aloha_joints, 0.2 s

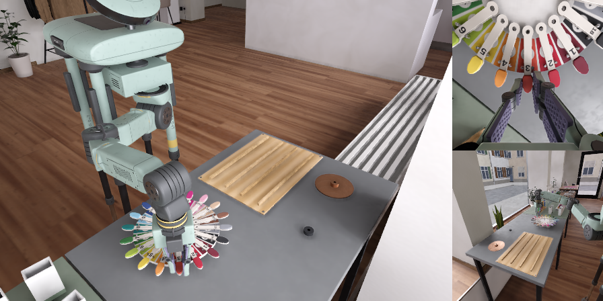R joints 60 103 -83 61 -82 102 -144, 786 -300 62, 0 0 -100, 54 84 0, 17. Torso joints 551. Base. Camera 1204 -535 690, -61 57 -55, 68 73 -1
[1.039, 1.791, -1.444, 1.065, -1.436, 1.787, -2.511, 0.14, 0.551, 0.000, 0.000, 0.000]

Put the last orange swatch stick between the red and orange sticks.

[1.041, 1.788, -1.445, 1.070, -1.437, 1.784, -2.509, 0.22, 0.551, 0.000, 0.000, 0.000]
